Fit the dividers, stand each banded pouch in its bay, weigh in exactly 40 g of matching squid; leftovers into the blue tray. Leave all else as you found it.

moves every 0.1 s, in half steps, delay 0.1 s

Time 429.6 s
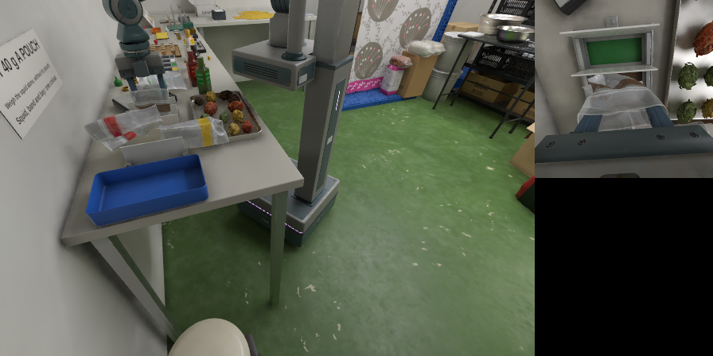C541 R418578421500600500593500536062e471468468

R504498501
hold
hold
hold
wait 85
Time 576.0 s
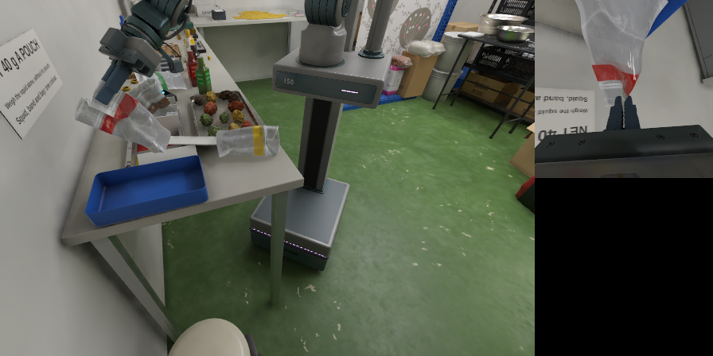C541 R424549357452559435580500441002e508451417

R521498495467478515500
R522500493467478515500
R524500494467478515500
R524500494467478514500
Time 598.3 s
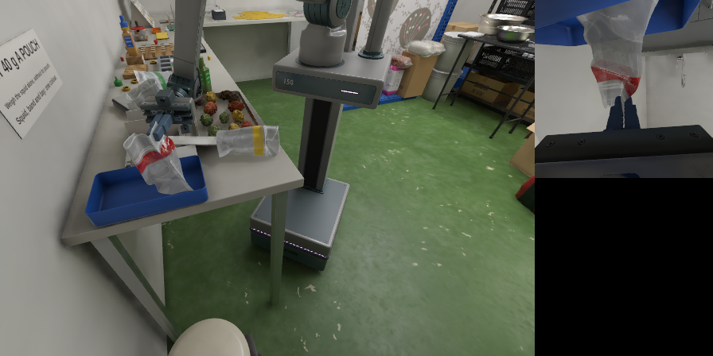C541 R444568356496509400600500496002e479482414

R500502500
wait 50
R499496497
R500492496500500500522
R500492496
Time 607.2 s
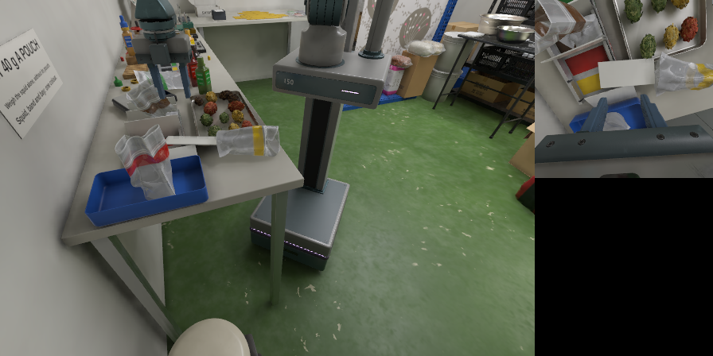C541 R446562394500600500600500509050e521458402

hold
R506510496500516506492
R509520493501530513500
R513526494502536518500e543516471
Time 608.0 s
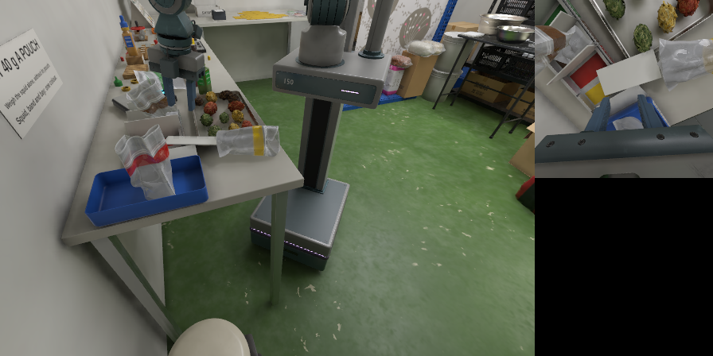C541 R449568393486599503597514480042e530462396

R513524494502536518500
R512526496502536518500
R511524498501538520500
R513526499501538520500e554556464
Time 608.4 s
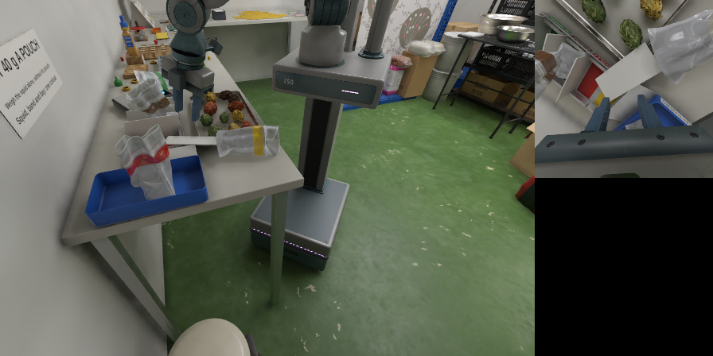C541 R451573392474596510584528453042e540469390

R514526497500536517500e556562465
R514524497500536517500e555568467
R514524497502538518500e553570471
R516524497502538518500e552572474
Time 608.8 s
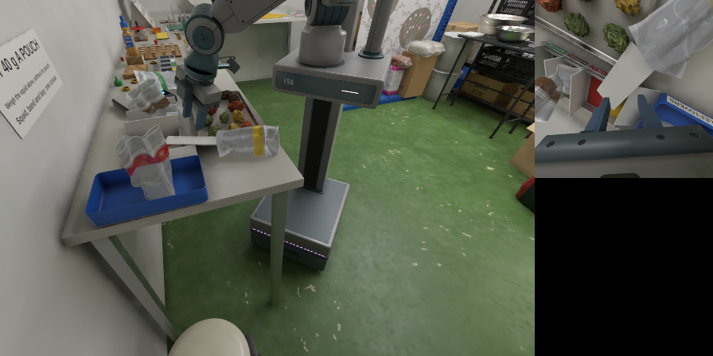C541 R454578392465592518564538433042e550481383

R514524497501536520500
R513524499501536520500
R515524499502538518500
R515524499502538518500
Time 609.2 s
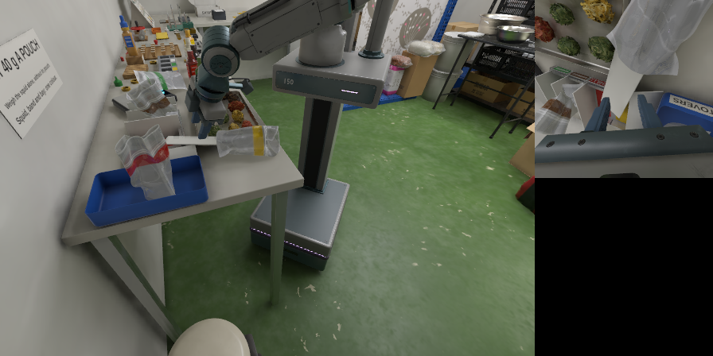C541 R457583391459586529539546420042e561496378

R515524499502538518500
R517524500501538520500
R515522499500534517500e526576499
R511514500500522511500e513548500
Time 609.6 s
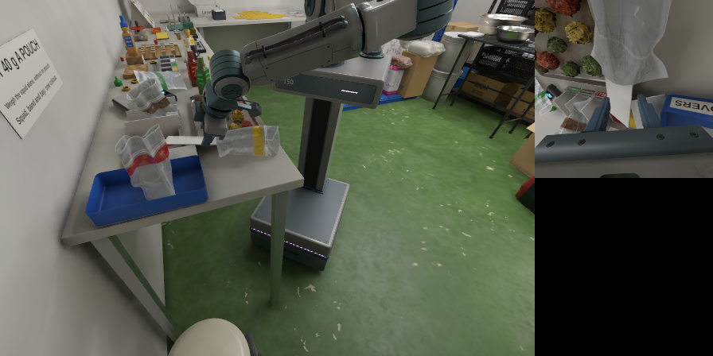C541 R460588391458581541510550414042e567512376

hold
hold
hold
R486512510
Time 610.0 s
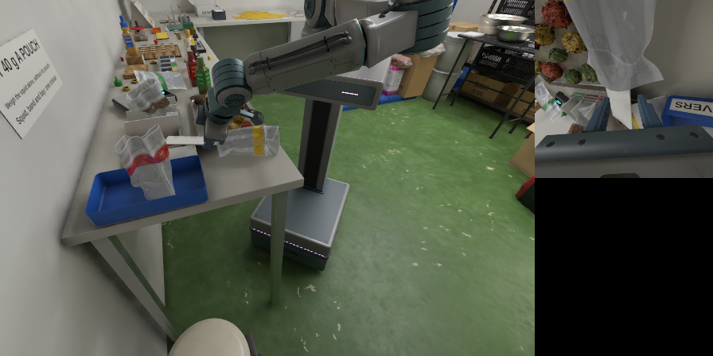C541 R461589391458579544503550413042e569518376

R474522518
R473528522
R481526516
R486526516
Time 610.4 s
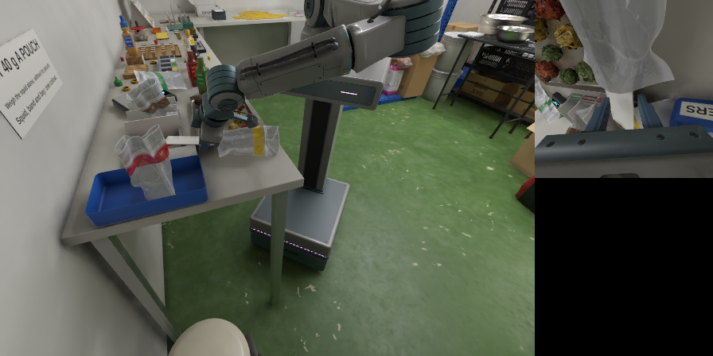C541 R457593394458579544503550413042e565519375

R486526514
R490518509
hold
hold
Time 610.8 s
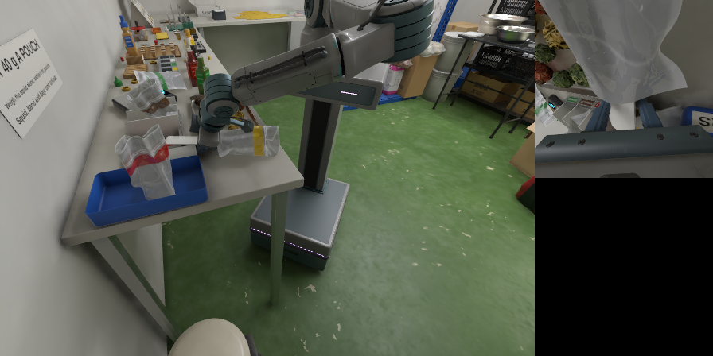C541 R455597396458579544503550413042e562521375

hold
R500496500500500500492
R502492501500500500484
R503488499
R501494498498500499490
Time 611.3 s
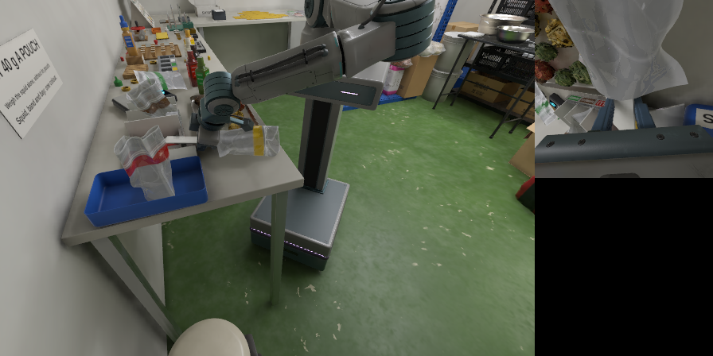C541 R455596396458579544503550413028e562521375

R500488500e502498501
R501494503e502498501
R501492503e502494501
R500488504498500499495e500486500
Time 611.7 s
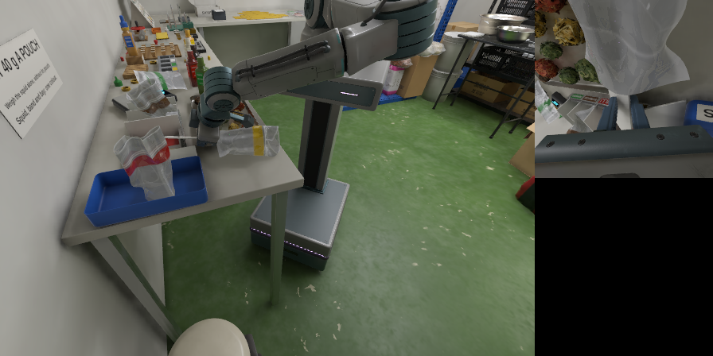C541 R455594396458579544503550414019e563520375

R499488508
R499490508
R498490510
R498488510499502502497
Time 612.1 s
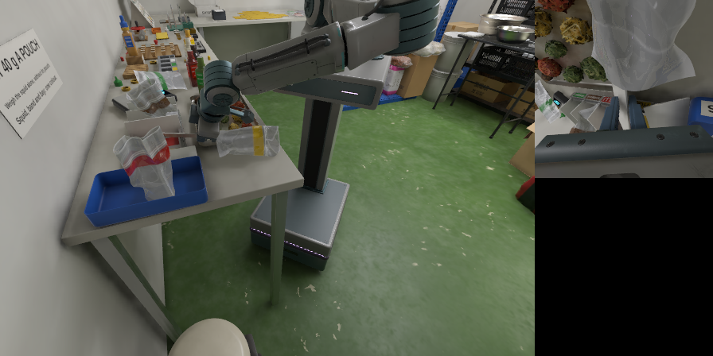C541 R455592398458579544503550413014e563518375

R500490511
R501492509500500500500
R499492508
R499494508500500500495
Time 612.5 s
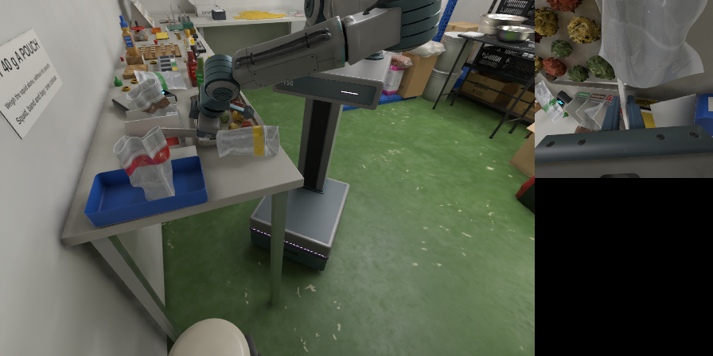C541 R455589400458579544503549413011e563516375

R500496506
R500498504
R500496506500500500495
R500496506
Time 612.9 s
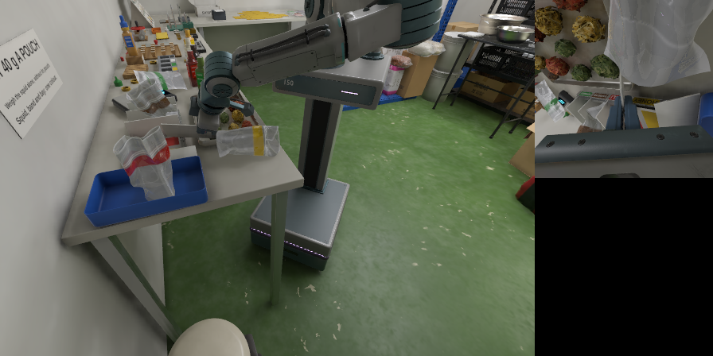C541 R455588401458579544503550413003e563515375

R499498504
hold
hold
hold
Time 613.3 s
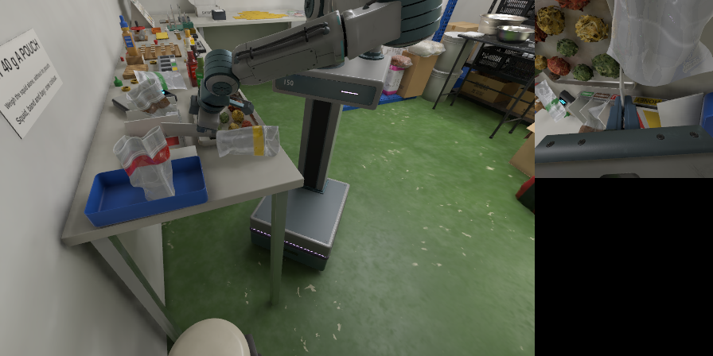C541 R455588402458579544502549413002e563515375

R497482497
R492464493
R488454491
R484458492498498499500
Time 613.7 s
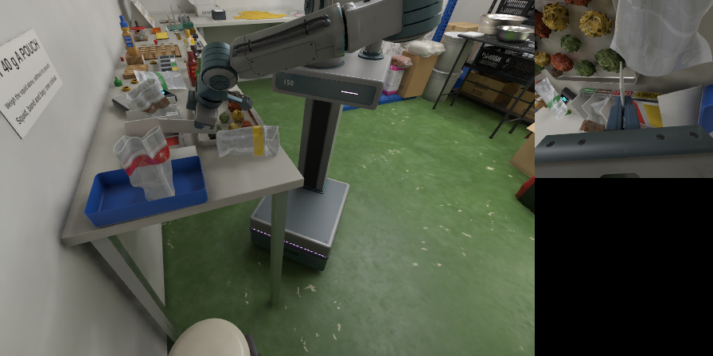C541 R454584401458579544503549413002e563513375

R476470491490492498500e478462502
R466484494480488497500e462442505
R459498496472484496500e447422510
R455506496469482497500
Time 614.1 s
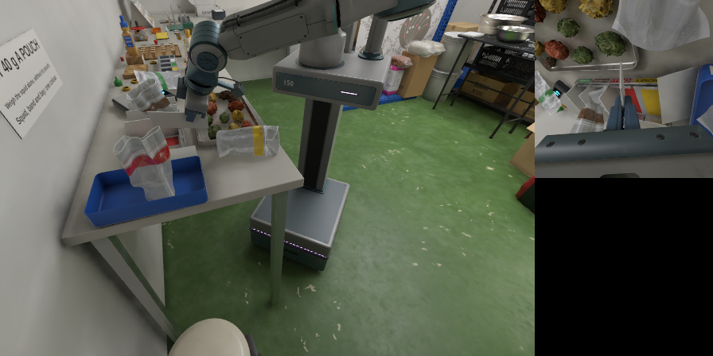C541 R448579399457584534509541409002e559505376

R452508497467480498500
R453508495467480498500
R452506497467480496500e398408545
R453506495469480497500e399428548
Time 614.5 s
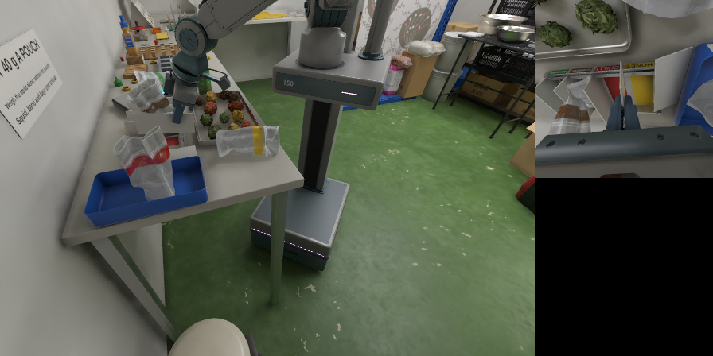C541 R439580399456589509522520404002e542485381

R455504494469482497500
R461502496473482499500
R475500497481488499500
R490500498
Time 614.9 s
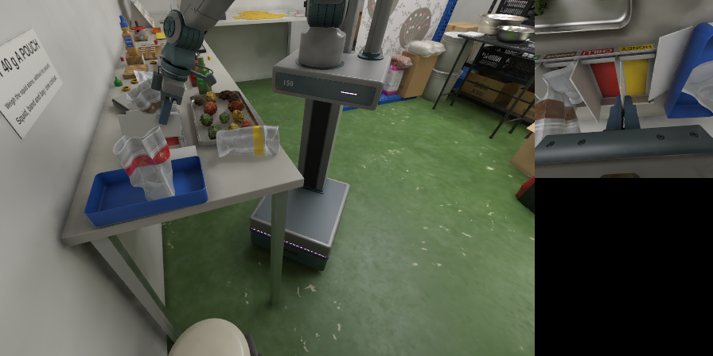C541 R430581398458590486533501406002e523474390

hold
hold
R498506506504500495500
R496510511505502493500
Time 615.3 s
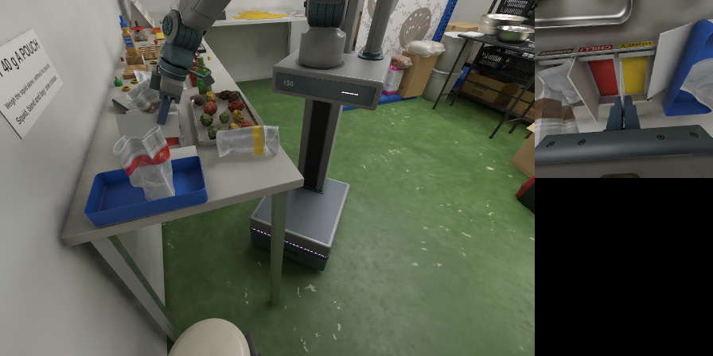C541 R430582398458589484534499406002e521474391

R497514509504502495500
R498518506
R501520503
R504522501
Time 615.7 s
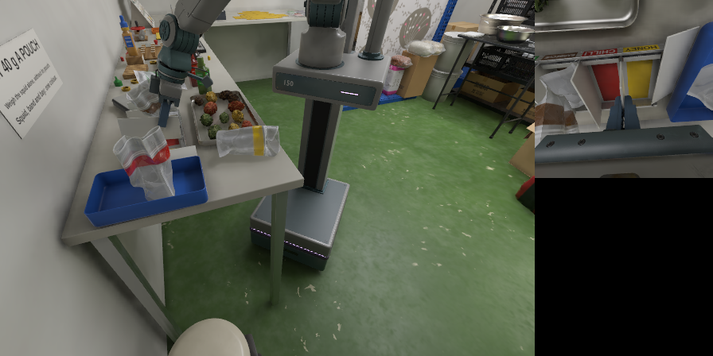C541 R429585400461591486533500406002e518476391

R508522503
R511522504501500498500
R508518503502500494500
R502518501503500491500
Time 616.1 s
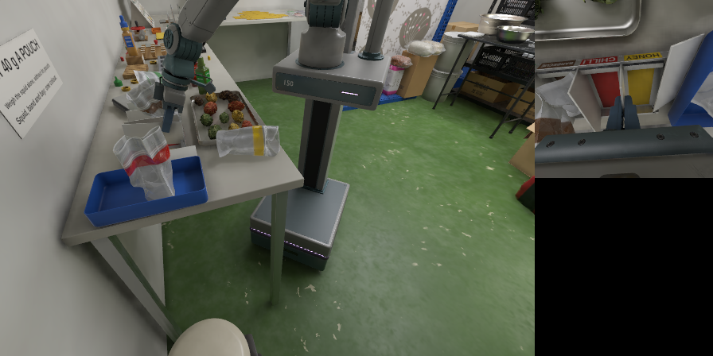C541 R431589400461591486533500406002e518478389

R497518501506500483500
R496516499508500479500
hold
R500506500
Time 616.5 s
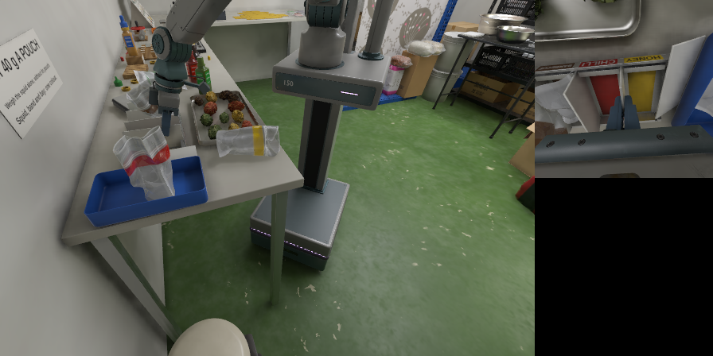C541 R429592400471595490533500406002e514481390

R500504500500500500500
hold
R499504502
hold
